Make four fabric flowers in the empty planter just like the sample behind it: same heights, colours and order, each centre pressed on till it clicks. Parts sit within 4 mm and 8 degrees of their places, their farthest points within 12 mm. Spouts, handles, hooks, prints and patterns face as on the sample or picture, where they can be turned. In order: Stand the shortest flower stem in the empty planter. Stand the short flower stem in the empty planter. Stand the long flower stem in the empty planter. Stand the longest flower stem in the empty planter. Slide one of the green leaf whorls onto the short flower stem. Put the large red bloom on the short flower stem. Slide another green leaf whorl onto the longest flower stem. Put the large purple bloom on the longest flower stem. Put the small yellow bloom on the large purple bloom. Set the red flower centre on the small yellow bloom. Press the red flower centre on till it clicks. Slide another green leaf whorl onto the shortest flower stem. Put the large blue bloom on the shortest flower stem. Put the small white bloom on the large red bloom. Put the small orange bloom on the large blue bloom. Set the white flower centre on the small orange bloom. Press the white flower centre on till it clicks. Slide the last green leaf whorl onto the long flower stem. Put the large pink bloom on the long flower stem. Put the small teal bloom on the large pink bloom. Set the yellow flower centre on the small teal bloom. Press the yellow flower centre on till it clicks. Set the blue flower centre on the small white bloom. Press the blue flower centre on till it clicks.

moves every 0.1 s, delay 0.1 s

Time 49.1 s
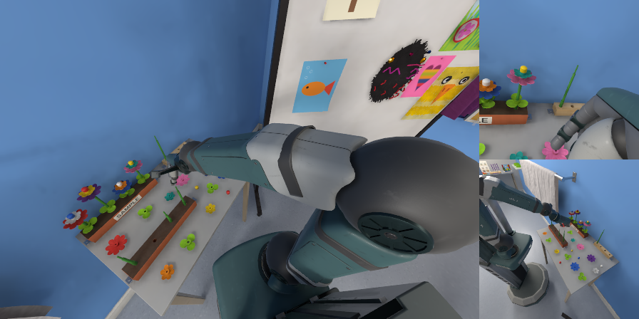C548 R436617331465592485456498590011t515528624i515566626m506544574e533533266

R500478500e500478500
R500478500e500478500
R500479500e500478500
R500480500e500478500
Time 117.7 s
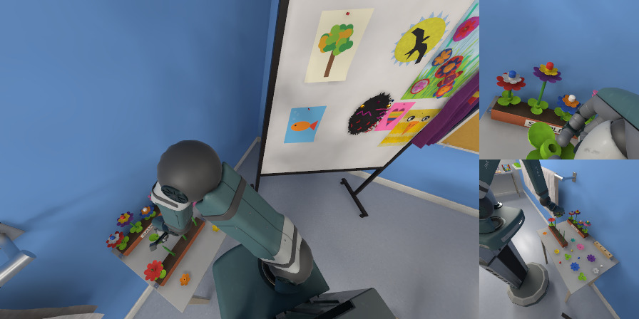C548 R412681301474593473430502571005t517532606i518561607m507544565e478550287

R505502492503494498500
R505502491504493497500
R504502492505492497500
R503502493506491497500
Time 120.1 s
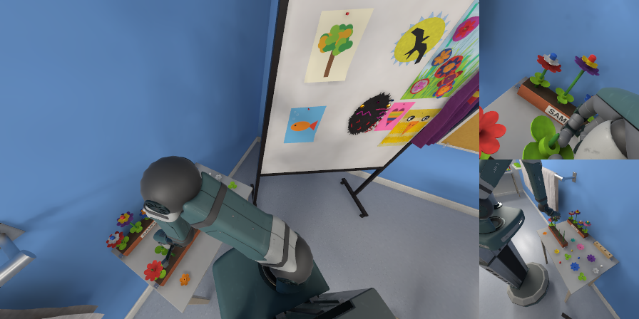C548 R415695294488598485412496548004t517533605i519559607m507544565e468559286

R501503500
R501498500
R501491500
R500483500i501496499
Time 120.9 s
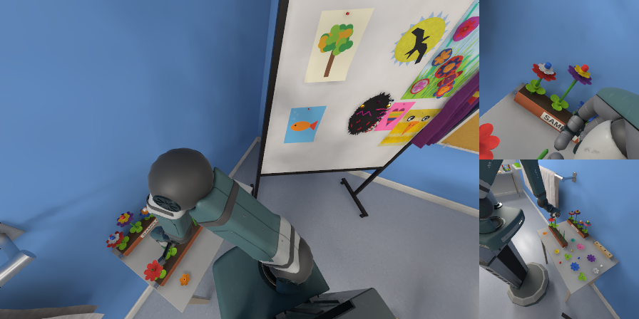C548 R416685295488598485412497548000t518535606i519556607m507544566e475552285

R492487514500503500500t500504501
R490491517500503500500t499504500i500497500
R493494513500502500500t500504500
R497498507t500504500
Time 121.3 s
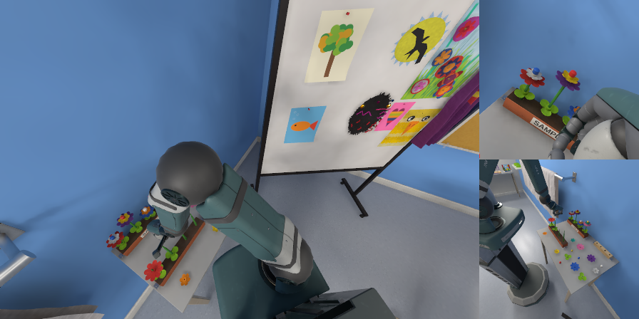C548 R413680300488598486414497551000t517539607i519552608m506543573e479549285

Rt501501499i501497499
Rt501501498i501496498m500500498
R500500500m500500497
Rt500502498
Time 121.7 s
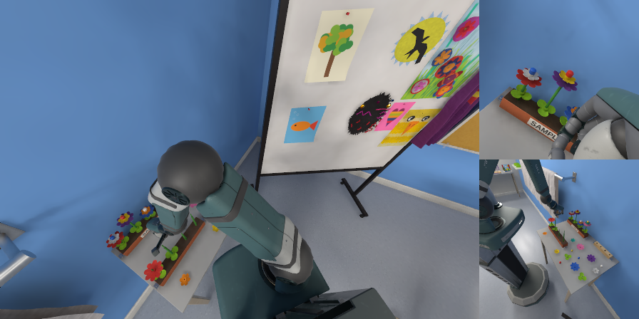C548 R412680301488598486414497551000t518540606i520551608m506543573e479549286

Rm500500497
hold
Rm500501498
hold
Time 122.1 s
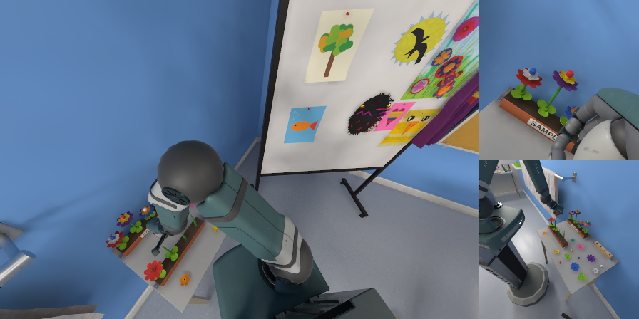C548 R412680301488598486414497551000t518540606i520551608m506543569e479549286

Rt500500499i500501499m501500500
Rt500494500i499508500m500500502
R500499500t500489501i498514500m500501503
Rt500489502i498513500m500501503
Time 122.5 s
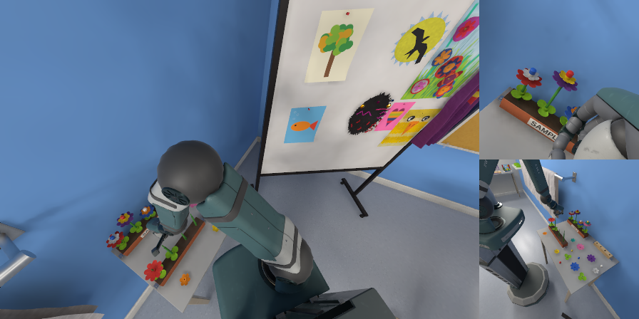C548 R412680301488598486414497551000t518537606i519555607m506544570e479549286

Rm500500502
Rt500497500i499504500m500500502
hold
Ri500500501m500500502
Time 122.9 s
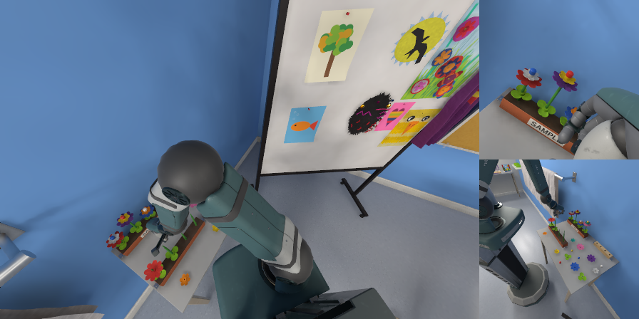C548 R412680301488598486414497551012t518528607i517566608m506544572e479549286

R501496501i500499500
R502492502500501500500i500499500m500499501
R504495512500503500500
R506504525500506500500
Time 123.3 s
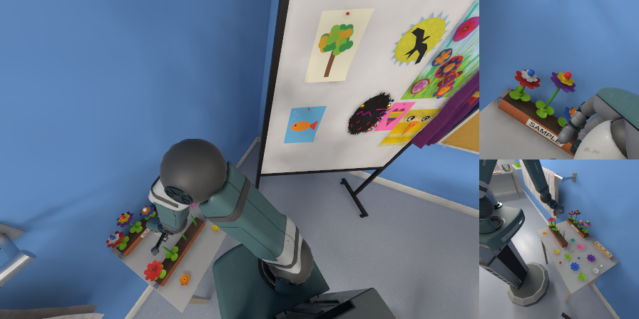C548 R413678301487598486415496552012t518528607i517566608m506544574e480548285

R509515538500509500500
R511521547500511500500
R513524551500512500500
R514526552499513500500
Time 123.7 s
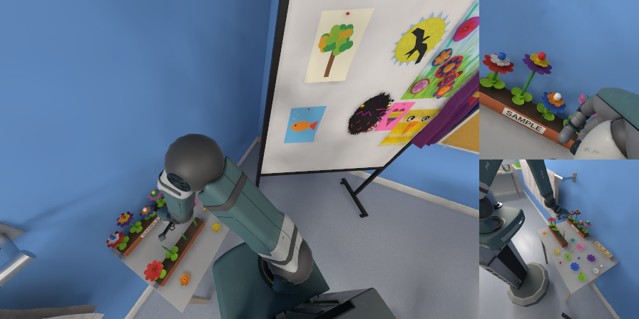C548 R416684317486598487422497563012t518528607i517566608m506543574e479552292

R514526552499512500500
R514526552500512500500
R514527552500511500500
R515527551500511500500
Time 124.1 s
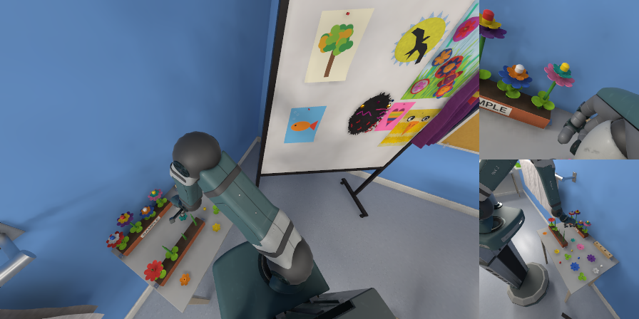C548 R421695337484598489434498575012t518528607i517566608m506543574e475560305

R515527551499511500500
R515527551499511500500
R514527551500510500500
R515527551500510500500
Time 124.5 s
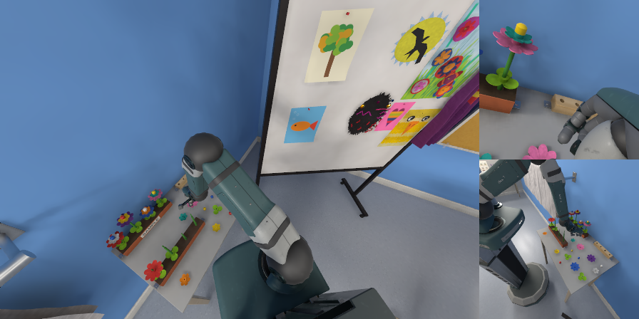C548 R426706357483598490447499585012t518528607i517566608m506543574e475571318

R515527551500510500500
R515528550500510500500
R515528550500509500500
R515528549500508500500
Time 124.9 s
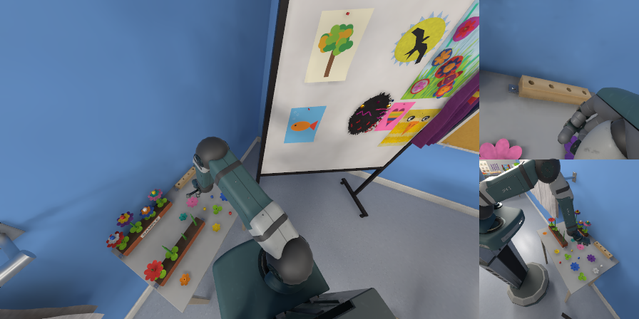C548 R431718377481598491459500591012t518528607i517566608m506543574e478584330

R515528548500508500500
R514529545500507500500
R511525535501505501500
R508519522501503501500
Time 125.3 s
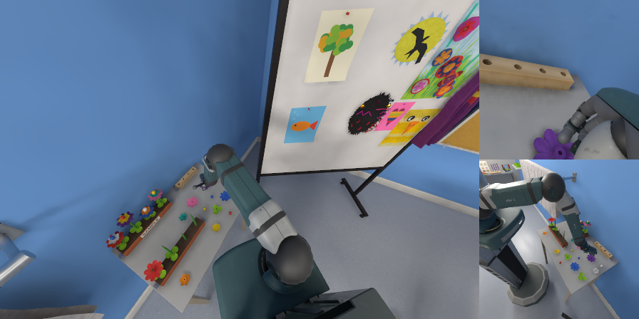C548 R436730396481598493468501595012t518528607i517566608m506543574e482599339

R505510511
hold
R501500501500500500500
hold
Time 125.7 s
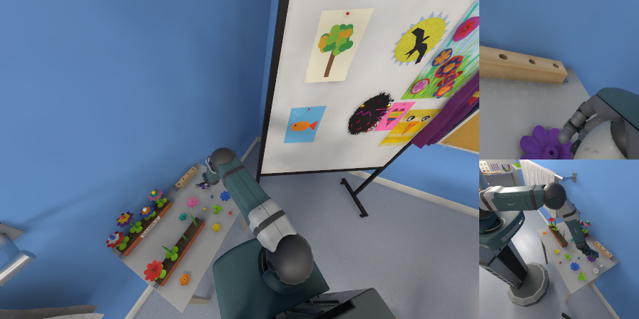C548 R438733400480598494471500596012t518528607i517566608m506543574e483606341

hold
R499503503
R498506507
R498508508
R499509506
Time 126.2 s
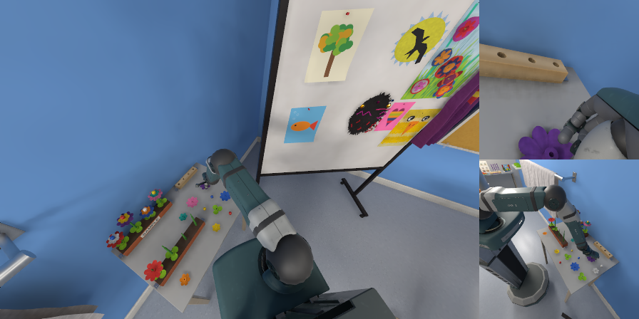C548 R437735402480598494471500596012t518528607i517566608m506543574e483607341

R500509503
R500508501
R500506500
R500505500
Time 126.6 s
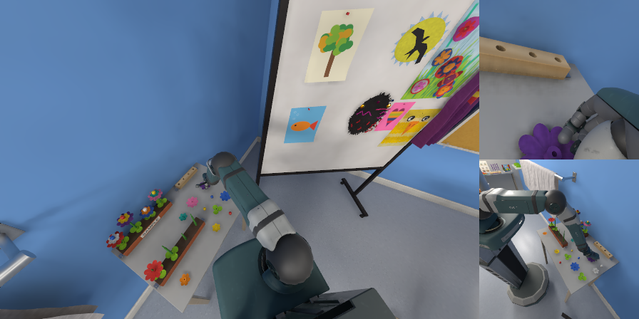C548 R437739403481598494471500596012t518528607i517566608m506543574e483612342

hold
hold
hold
Rt500505500i501495500
hold
